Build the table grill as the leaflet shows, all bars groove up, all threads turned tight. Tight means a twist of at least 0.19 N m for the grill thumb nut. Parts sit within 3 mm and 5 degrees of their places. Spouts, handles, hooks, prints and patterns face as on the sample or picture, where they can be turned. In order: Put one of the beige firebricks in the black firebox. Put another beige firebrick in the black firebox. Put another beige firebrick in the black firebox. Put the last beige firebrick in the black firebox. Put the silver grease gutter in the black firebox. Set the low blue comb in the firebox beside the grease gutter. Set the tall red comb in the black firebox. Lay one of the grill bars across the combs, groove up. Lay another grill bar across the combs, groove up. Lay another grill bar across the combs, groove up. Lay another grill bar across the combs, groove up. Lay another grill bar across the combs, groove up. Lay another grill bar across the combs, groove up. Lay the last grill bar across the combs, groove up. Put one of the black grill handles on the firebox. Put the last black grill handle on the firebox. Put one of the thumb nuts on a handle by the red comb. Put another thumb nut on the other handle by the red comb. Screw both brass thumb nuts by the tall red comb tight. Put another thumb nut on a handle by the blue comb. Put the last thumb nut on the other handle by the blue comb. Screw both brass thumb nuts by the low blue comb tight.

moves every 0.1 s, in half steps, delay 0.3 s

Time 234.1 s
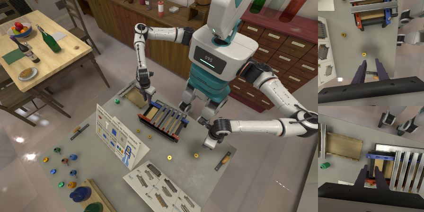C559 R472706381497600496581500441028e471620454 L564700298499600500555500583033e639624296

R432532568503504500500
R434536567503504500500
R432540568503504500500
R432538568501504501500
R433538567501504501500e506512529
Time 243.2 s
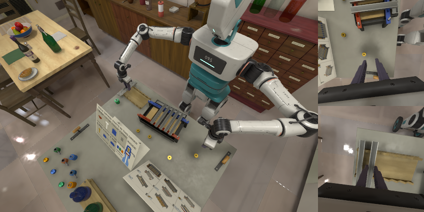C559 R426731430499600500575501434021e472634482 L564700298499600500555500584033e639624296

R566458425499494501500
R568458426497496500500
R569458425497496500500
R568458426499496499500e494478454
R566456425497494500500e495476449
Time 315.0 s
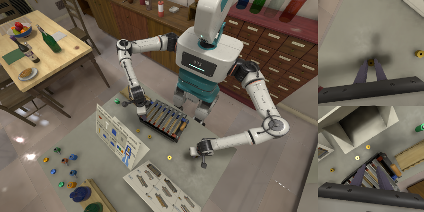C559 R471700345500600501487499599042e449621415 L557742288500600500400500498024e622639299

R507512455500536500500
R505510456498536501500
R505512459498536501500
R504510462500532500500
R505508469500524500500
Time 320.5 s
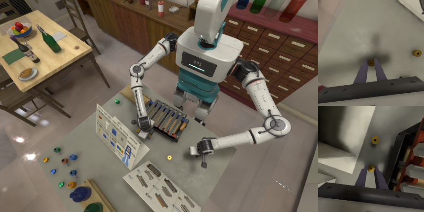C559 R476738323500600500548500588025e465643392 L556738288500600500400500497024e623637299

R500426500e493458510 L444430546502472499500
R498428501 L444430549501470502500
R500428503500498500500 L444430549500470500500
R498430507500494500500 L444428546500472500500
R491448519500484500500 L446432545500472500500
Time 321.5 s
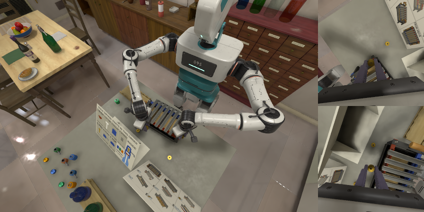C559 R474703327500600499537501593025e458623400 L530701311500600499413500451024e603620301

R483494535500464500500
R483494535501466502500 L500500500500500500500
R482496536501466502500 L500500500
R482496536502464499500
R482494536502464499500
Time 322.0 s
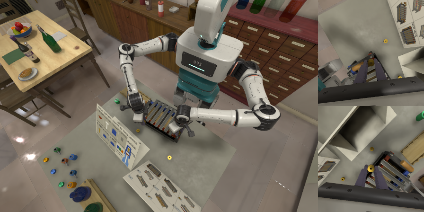C559 R469701336501600500505500600025e452621409 L525697314500600500416500445024e599618302

R483494535500466500500
R483494535500466500500
R482494536500466500500e487494537
R482494536500464500500
R484494536500464500500
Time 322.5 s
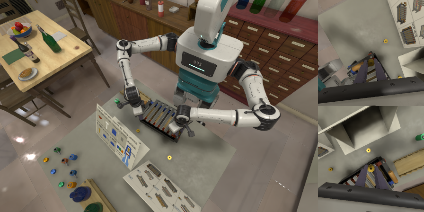C559 R464699346500600500472500596025e447622418 L525698314500600500417500445024e599618302

R485494533502466499500
R484494532502470499500
R488496524500476500500
R492498516500484500500
R496500508501492502500
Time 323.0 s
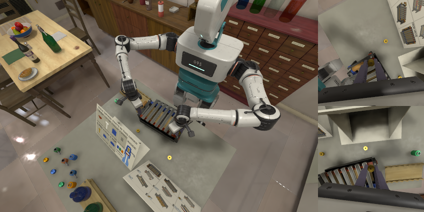C559 R460698355500600500442500581025e444621428 L525698314500600500417500445024e599618302

R500500503
R500500500500500500500
hold
hold
hold
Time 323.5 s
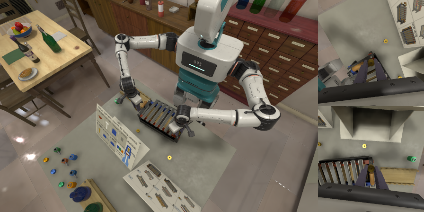C559 R458697359500600500431500573025e443622432 L525698314500600500417500445024e599618302

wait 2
R499510498 L500512500
R499522498500498500500 L499528498
R499532498 L499542498
R499536498e500506497 L500546500
R499538498 L500540500
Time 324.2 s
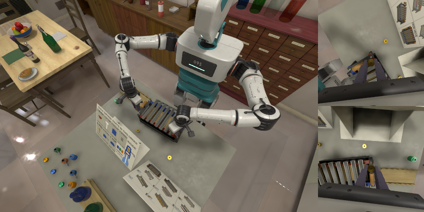C559 R458698359500600500432500573025e443622432 L525698314500600500417500445024e599618302

R499536498 L500530500
R500528500 L498520501
R500516500 L501516502
R503510500 L500514500
R503512500 L500512500
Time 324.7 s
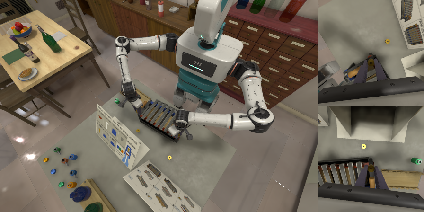C559 R457708359500600500431500572025e443625431 L525709314500600500417500445024e597624301

R500512500 L500508500
R499510498
R499506498
hold
hold
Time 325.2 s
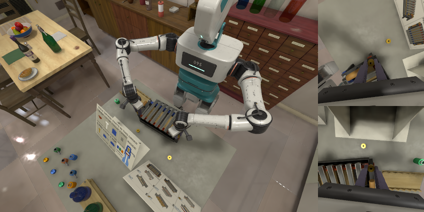C559 R458712359500600500431500572025e443627430 L525713314500600499416500445024e597625301

R499504498 L500504500
R499508498498508501500 L500508500502506499500
R499506498498546501500 L500508500502544499500
R499502498500586500500e500498500 L498502501500586500500
R499502498500606500500 L498502501500604500500
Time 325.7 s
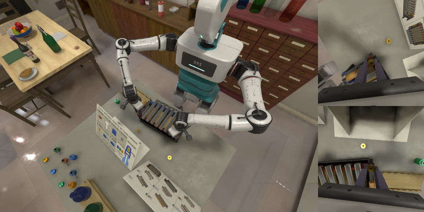C559 R458713359500600501431500573025e443628430 L525713314500600500416500445024e597626301

R499502498500610500500 L498502501500608500500
R499502498500612500500e500494503 L498502501500608500500
R499502498500612500500 L498502501501608502500
R499502498500612500500 L500502500501608502500
R497502500500610500500e500496503 L500502500500608500500
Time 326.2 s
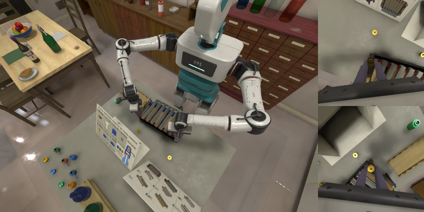C559 R458714359500600500507500600025e443628430 L525714314500600500403500525024e597627301

R498502501500610500500 L500502500500608500500
R498502501500610500500 L500502500501608502500
R498502501500610500500e502496499 L500502500501610502500e502502499
R498502501500610500500 L500502500500610500500
R500502500500610500500 L502502499501608502500
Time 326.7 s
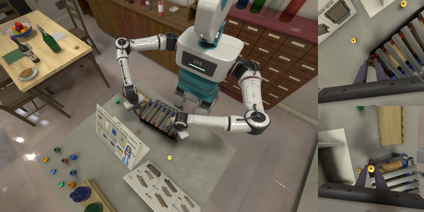C559 R458714359500600500590500544025e443627430 L525714314500600500470500595024e597629301

R500502500500610500500e502492496 L502502499501608502500
R501502502500610500500 L502502499500608500500
R501502502502610499500 L502502499500608500500e500498500
R501502502502610499500 L500502497500608500500
R501502502500610500500 L500502497500608500500
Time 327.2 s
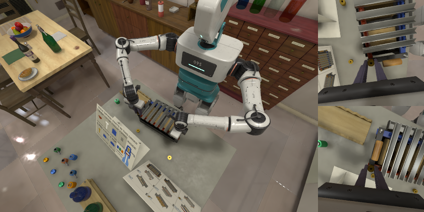C559 R457714359500600500584500446025e443626430 L525714314500600500566500576024e597629301

R503502500500610500500e500498500 L500502497500608500500
R502502499500610500500 L499502498500608500500
R502502499499608498500e502492499 L499502498500608500500
R502502499499608498500 L499502498500608500500
R502502499500610500500 L499502498500608500500
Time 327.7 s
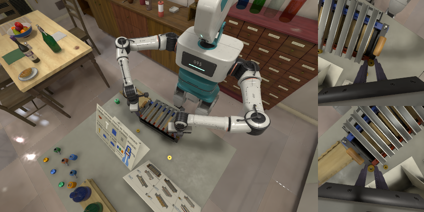C559 R457714359500600500496500400025e443625430 L525714314500600500599500484024e597630301

R502502499500602500500 L499502498500608500500e500498500
R502502499499564498500 L499502498500608500500
R500502497499524498500 L499502498500600500500
L497502500500564500500
hold
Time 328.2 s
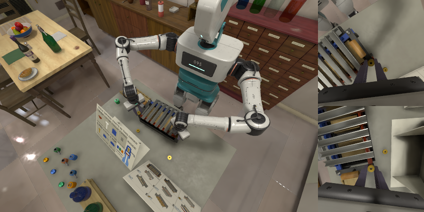C559 R457714359500600500416500446025e444624429 L525714314500600500539500408024e598631300

hold
hold
R500500500500500500500 L500500500500500500500
hold
hold
hold
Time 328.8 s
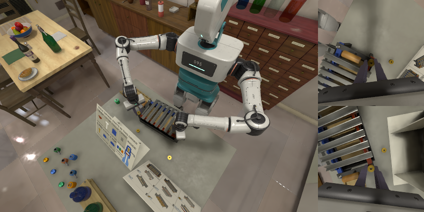C559 R457714359500600500413500450025e443624429 L526714314500600500501500400024e597631300

R500502497500452500510 L497502500500454500510
R500502497500406500507 L497502500500408500507
R500502497500390500500e500502500 L497502500500390500500
R502502499500390500500 L497502500500390500500
R500500500500390500500 L499502498500390500500
R500500500500390500500e500504500 L500500500500390500500e499494498
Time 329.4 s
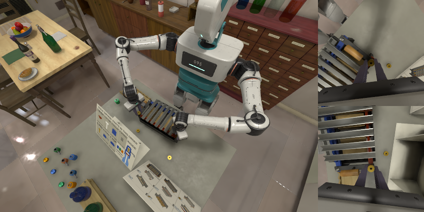C559 R457714359500600500435500424025e443625430 L525714314500600500533500406024e598631300

R500500500500392500500 L500500500500390500500
R500500500500392500500 L500500500500390500500
R498500501500390500500e500502500 L500500500500390500500
R499500498500390500500 L500500500500390500500
R500500500500390500500 L500500500500390500500
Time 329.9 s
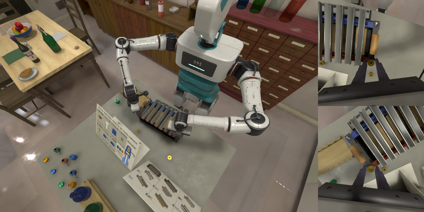C559 R458714359500600500531500405032e443626430 L525714314500600500598500480031e597631301

R500500500500390500500e500500500 L500500500500392500500e500492500
R500500500500390500500 L500500500500392500500
R500500500500390500500 L500500500500390500500
R500500500500392500500e500500500 L500500500500390500500
R500500500498392501500 L500500500500390500500
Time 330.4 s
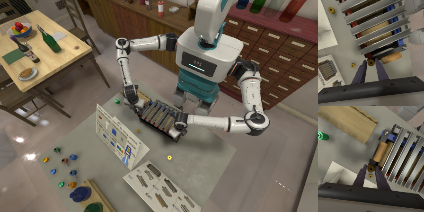C559 R457714359501600500598499478032e443627430 L525714314500600500568500574031e597630301

R500500500498390501500 L500500500500392500500
R500500500500390500500e500502500 L500500500500392500500
R500500500500390500500 L500500500500390500500e498490501
R500500500500390500500 L500500500500390500500
R500500500500390500500 L500500500500390500500
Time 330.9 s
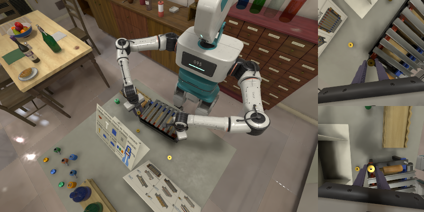C559 R457714359500600500569500572032e443628430 L525714314500600500472500596031e597630301

R500500500498392501500e500496500 L500500500500390500500
R500500500498392501500 L500500500500392500500
R500500500500390500500 L500500500500392500500
R500502500500390500500 L500502500502390499500
R499500498500390500500e500500500 L500500500502390499500
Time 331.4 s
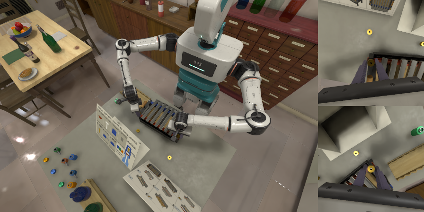C559 R457714359500600500474500597032e443628430 L525714314500600500403500525031e597628301

R500500500500390500500 L500500500499390498500
R500500500500406500468 L500500500499406498468
R500500500500482500500e500498503 L500500500500482500500
R500500500500564500500 L500500500500564500500
R500500500500602500500 L501500502500602500500
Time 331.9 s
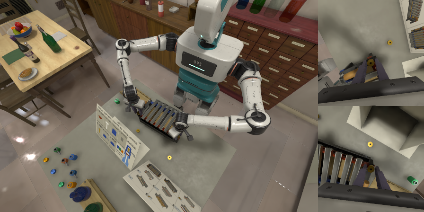C559 R457714359500600500404500527032e443629430 L525714314500600500428500430031e597628301

R500500500500608500500e500496500 L500500500500608500500e500500500
R500500500500610500500 L500500500500610500500
R500500500500610500500 L500500500500610500500
R500500500500610500500e500496500 L500500500501610502500
R500500500500610500500 L499500498501610502500
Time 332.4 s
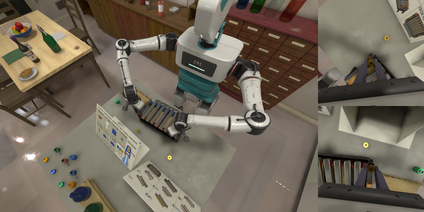C559 R457714359500600500426500567026e443629430 L525714314500600500405500469025e597628301

R500500500500610500500e502492496 L499500498500610500500
R500500500500610500500 L499500498500610500500e500504500
R502500499500608500500 L499500498501610502500
R502500499500608500500 L500500500501610502500
R502500499500610500500 L500500500501608502500
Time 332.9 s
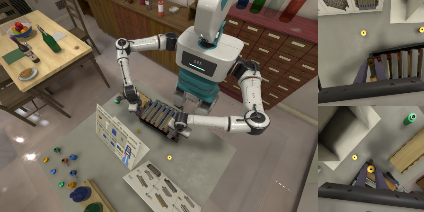C559 R457714359500600500519500598026e443628430 L525714314500600500425500566025e597630301

R502500499500610500500 L499500498501608502500e500500500
R500500500500610500500 L499500498501610502500
R499500498500610500500e502492499 L499500498501610502500
R499500498500610500500 L500500500501610502500e500498500
R499500498500610500500 L500500500501610502500
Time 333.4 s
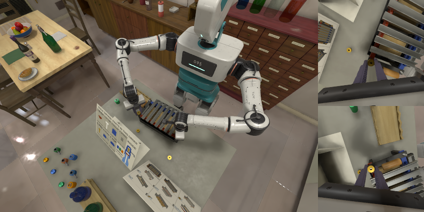C559 R457714359500600500594500534026e443627430 L525714314501600500517500599025e597630301

R499500498500610500500 L500500500500610500500
R499500498500610500500 L500500500500608500500
R499500498500610500500e500498500 L500500500500608500500
R499500498500610500500 L500500500500610500500
R499500498500610500500e502492499 L500500500500610500500
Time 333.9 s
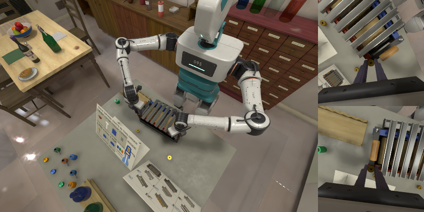C559 R457714359500600500578500437026e443626430 L525714314500600500593500536025e597630301

R499500498500608500500 L500500500500610500500
R499500498500608500500 L500500500500610500500
R499500498500610500500e500496500 L500500500500610500500e498496501
R500500500500610500500 L500500500500610500500
R500500500500602500500 L500500500500602500500
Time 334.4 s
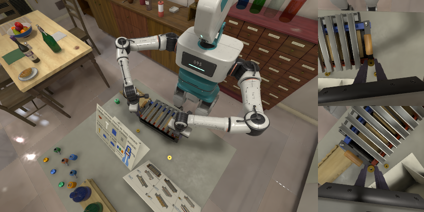C559 R458714359500600500486500401026e443625429 L525714314500600500579500439025e598632300

R500500500500564500500 L500500500500564500500
R500500500500524500500
L499500498500504500500
hold
hold
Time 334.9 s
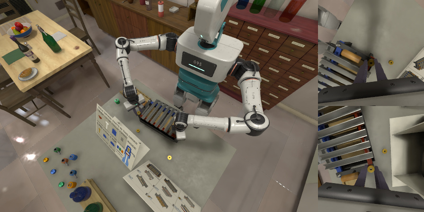C559 R457714359500600500415500448026e443625429 L525714314500600500503500400025e598632300

R500500500500454500510e500496500 L500500500500454500510
R500500500500408500506 L500500500500408500507
R500500500500392500500e500502500 L500500500500392500500
R500500500500390500500 L500500500500390500500
R500500500500390500500e500502500 L500500500500390500500e500496500
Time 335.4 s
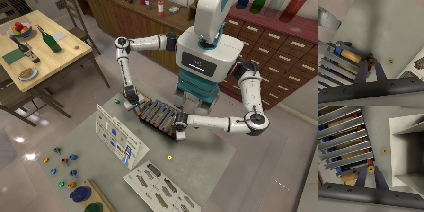C559 R457714359500600500421500439026e443625429 L525714314500600500514500401025e597631300

R500500500500390500500 L500500500500390500500
R500500500500390500500 L500500500500390500500
R500502500500390500500e500502500 L500500500500390500500
R498502501500392500500 L500500500500390500500
R500500500500392500500 L500500500500392500500e500496500
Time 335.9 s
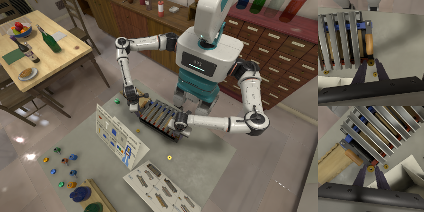C559 R458714359500600500511500401032e443626430 L525714314500600500592500460032e597631300

R500500500500390500500 L500500500501392502500
R499500498500390500500 L500500500501390502500
R500500500500390500500e500502500 L500500500500390500500e498494501
R500500500500390500500 L500500500502390499500
R500500500500390500500 L500500500500390500500
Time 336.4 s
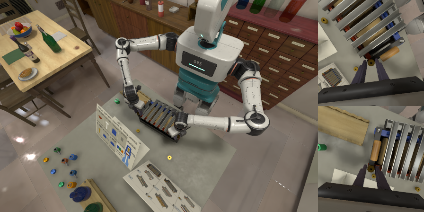C559 R457714359500600500591500459032e443627430 L525714314500600500581500558032e597631300

R500500500500392500500e500500500 L500500500500390500500
R500500500500392500500 L500500500500392500500
R500498500498390501500 L500500500500392500500
R500500500500390500500e500500503 L500500500500390500500e500494500
R500500500500390500500 L500500500502390499500
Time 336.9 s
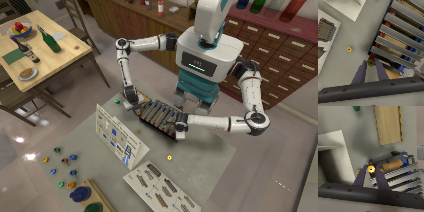C559 R457715359500600500583499556032e443628430 L525714314500600500492500600032e597630300

R500500500500390500500 L500500500502390499500
R500500500500390500500e500500503 L500500500500390500500
R500500500498392501500 L498500501499390498500
R500500500498392501500 L500500500499392498500e494492502
R500500500500390500500 L500500500500392500500
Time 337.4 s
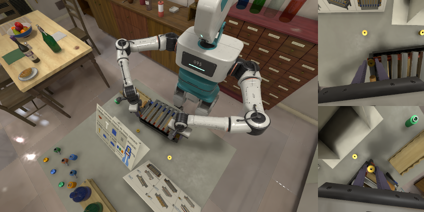C559 R457714359500600500494500600032e443629430 L525714314500600501410500544032e597630301

R500500500500390500500e500502497 L500500500500390500500
R500500500500390500500 L500500500500390500500
R500500500500406500468 L500500500500406500468
R500500500500482500500e500498500 L500500500500482500500
R500500500500564500500 L500500500500564500500
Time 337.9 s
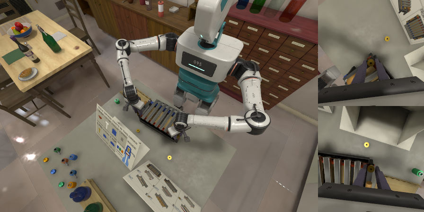C559 R457714359500600500412500547032e443629430 L525715314500600500416500446032e597628301

R502500499500602500500e500496497 L500500500500602500500
R500502500500608500500 L499500498500608500500
R500502500500610500500e500498500 L499500498500610500500
R500502500500610500500 L499500498500610500500
R500502500500610500500e502494496 L499500498500610500500
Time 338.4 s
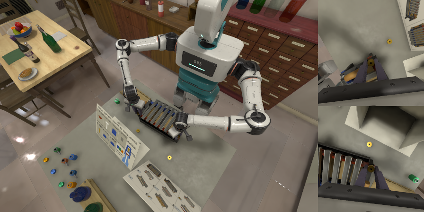C559 R457714359500600500414500551026e443629430 L525714314500600500413500450026e597629301

R500502500499610498500 L499502498500610500500e504500499
R502502499500610500500 L499502498500608500500
R502502499500610500500 L499502498500608500500
R502502499499608498500 L499502498501610502500
R502502499499608498500 L499502498501610502500
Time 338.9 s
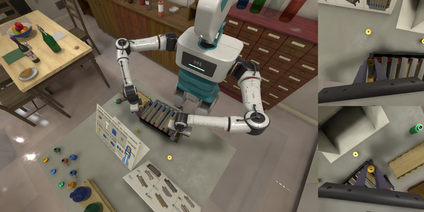C559 R457714359500600500499500600026e443627430 L525714314500600500413500549026e597630301

R502502499500610500500e502494499 L497502500501610502500
R502502499500610500500 L497502500501610502500e500498500
R500502497500610500500 L497502500501610502500
R500502497500610500500 L497502500501610502500
R500502497500610500500 L497502500501610502500
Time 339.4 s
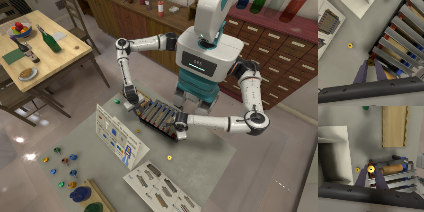C559 R457714359500600500585500553026e443627430 L525714314501600500496500600026e597631301

R499502498500608500500 L498502501501610502500
R499502498500608500500e502494499 L498502501501608502500
R499502498500610500500 L498502501501608502500e500500500
R499502498500610500500 L498502501500610500500
R499502498500610500500 L498502501500610500500
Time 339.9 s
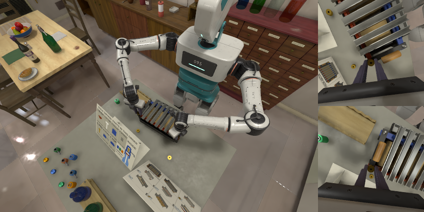C559 R457714359500600500589500455026e443627430 L525715314500600499584500554026e597631301

R499502498500610500500 L500502500503610500500
R499502498500610500500 L500502500502610499500
R499502498500610500500e502492499 L500502500500610500500
R500502500500610500500 L500502500500610500500
R500502500500610500500 L500502500500610500500e500498500
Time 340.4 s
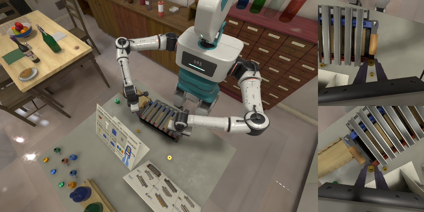C559 R458714359500600500507500400026e443626430 L525715314500600500590500457026e597631300

R500502500500602500500 L500502500500602500500
R500502500500564500500 L500502500500564500500
hold
hold
R500502500500500500500 L500502500500500500500
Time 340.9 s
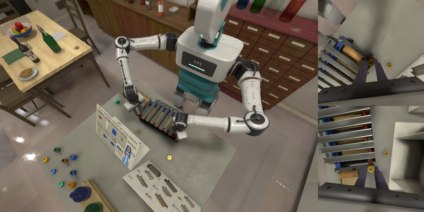C559 R457715359500600500419500441026e443624429 L525715314500600500511500401026e597632300

hold
R500502500500492500510 L500502500500492500510
R500502500500454500506 L500502500500454500506
R500502500500412500500 L500502500500414500500
R500502500500392500500e500502500 L500502500500394500500
R500500500500388500500 L499500498500390500500e500496500
